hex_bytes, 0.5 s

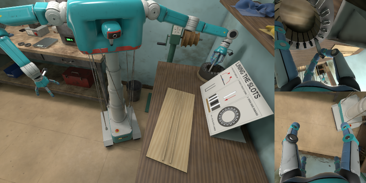R -619 688 692, -5 97 24, 66 21 -72, 126, tips 0 -73 123, 72 0 123, 0 72 123, -72 0 123. L 600 551 870, -33 88 -34, 72 0 -69, 6, tips 0 11 123, 98 0 107, 0 -8 123, -97 0 107. Base. Camera 1605, 2 71 71, 100 -3 0

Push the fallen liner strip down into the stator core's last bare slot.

80080080080080080000080080080080080080080080080080080080080F80282881581C827F86800800800800800800800800800800800800800800800
